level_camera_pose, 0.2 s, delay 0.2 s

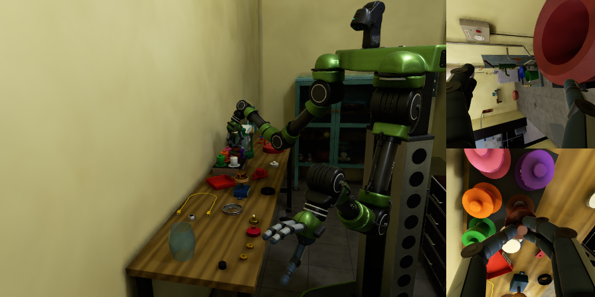R 52 532 1910, 5 100 0, 99 -5 13, 6, tips 0 -13 144, 12 11 146, -12 10 146. L 106 458 645, -71 33 -62, 25 94 22, 126, tips 0 75 145, 12 -74 147, -12 -74 147. Base. Camera 690, -1 28 96, 100 5 0
R513633728505600500599495513006t500500500i500500500m500500500 L526615411429533438525594522126t500500500i500500500m500500500 B500500500

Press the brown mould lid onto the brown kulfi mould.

R513637728505600500599495513000t500520490i500482491m500482492
